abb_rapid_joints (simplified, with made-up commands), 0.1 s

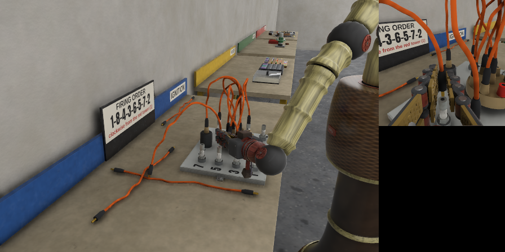R joints -37 51 70 18 -72 94 141, 648 132 139, 35 -93 -14, -94 -35 0, 13. Torso joints 399. Base. Camera 787 1130 572, -2 -93 -37, -100 2 1
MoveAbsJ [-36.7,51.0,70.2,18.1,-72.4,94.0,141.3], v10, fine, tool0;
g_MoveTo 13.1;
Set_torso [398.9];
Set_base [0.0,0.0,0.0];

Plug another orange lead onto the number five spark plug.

MoveAbsJ [-36.7,51.5,69.9,17.9,-72.5,94.1,141.5], v20, fine, tool0;
g_MoveTo 0.0;
Set_base [0.2,0.0,0.0];
